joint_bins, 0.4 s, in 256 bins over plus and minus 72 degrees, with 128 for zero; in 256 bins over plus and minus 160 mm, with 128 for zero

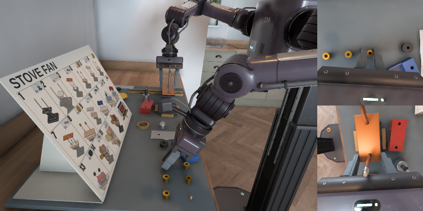R joints 108 33 -110 107 -61 17 -103, 458 -45 108, -1 27 -96, 100 0 -1, 49. L joints 109 88 -126 119 -47 -16 -75, 467 358 30, 45 -8 -89, -16 -99 0, 14. Torso joints 776. Base. Camera 499 789 381, 0 -91 -40, -100 -2 5

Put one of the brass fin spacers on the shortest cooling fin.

128 128 128 128 128 128 128 147 128 128 128 128 128 128 128 0 128 128 128 128
